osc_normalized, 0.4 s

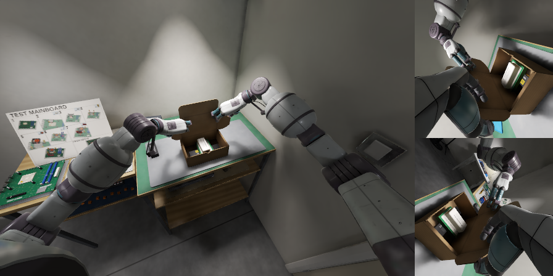R 770 -3 1065, 42 34 -84, -49 87 11, 45, tips 20 19 153, 30 83 155, 6 87 155. L 655 218 1051, 66 21 -72, -40 91 -10, 51, tips 20 -18 153, 30 -83 155, 5 -97 155. Base. Camera 108 8 1552, 71 7 -70, 10 -99 0

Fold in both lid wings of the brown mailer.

[-0.084, 0.010, -0.007, 0.023, -0.017, -0.104, 0.40, 0.000, 0.000, 0.000, 0.000, -0.045, 0.000, -0.003, -0.040, -0.005, -0.071, -0.088, -0.032, 0.081, -0.141, 0.106, 0.22, 0.000, 0.000, 0.000, 0.000, 0.038, 0.000, 0.000, 0.000, 0.000, 0.000, 0.000, 0.000]
